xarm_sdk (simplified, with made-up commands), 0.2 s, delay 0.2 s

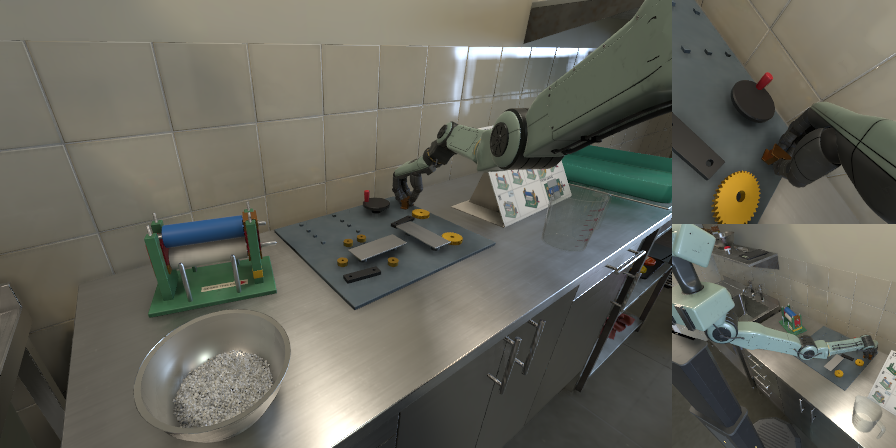R 636 -555 35, 4 -18 -98, 100 -7 5, 9, tips 20 44 147, 28 72 150, 5 73 149, -17 68 146. Base. Camera 209 378 448, 55 -71 -45, -79 -61 -2
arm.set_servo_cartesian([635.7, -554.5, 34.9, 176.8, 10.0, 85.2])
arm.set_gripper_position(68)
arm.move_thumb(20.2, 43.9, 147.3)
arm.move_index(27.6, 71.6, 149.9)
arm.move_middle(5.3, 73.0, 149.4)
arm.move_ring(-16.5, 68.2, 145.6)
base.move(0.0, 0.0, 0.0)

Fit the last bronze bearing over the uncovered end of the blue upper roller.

arm.set_servo_cartesian([636.2, -554.0, 39.4, 176.8, 10.0, 85.2])
arm.set_gripper_position(0)
arm.move_thumb(21.1, 57.7, 142.8)
arm.move_index(27.2, 60.7, 146.6)
arm.move_middle(5.9, 67.9, 147.4)
arm.move_ring(-16.5, 68.5, 145.6)
